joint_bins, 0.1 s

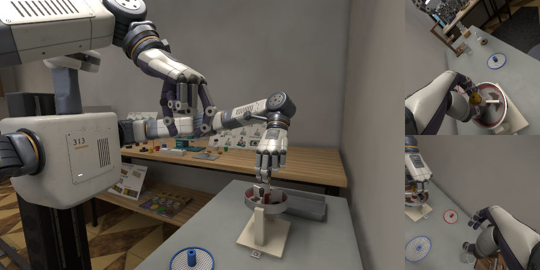R joints 120 39 -82 102 -95 94 -118, 532 -139 350, 0 0 -100, 100 0 0, 38, tips 15 20 124, 24 73 126, 6 73 125, -9 40 66, -21 39 59. L joints 93 20 -74 44 116 -94 -74, 654 114 181, 0 0 -100, 22 98 0, 25, tips 15 -26 124, 24 -67 125, 7 -66 125, -10 -40 66, -21 -39 59. Torso joints 566. Base. Camera 685 -458 393, -36 92 -15, 93 35 -4

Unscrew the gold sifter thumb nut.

128 128 128 128 128 128 128 101 128 128 128 128 128 128 128 128 128 128 128 128 128 128 128 128 128 128 128 128 128 128 60 128 132 128 128 128 128 128 125 128 128 128 128 128 128 128 128 128 128 128
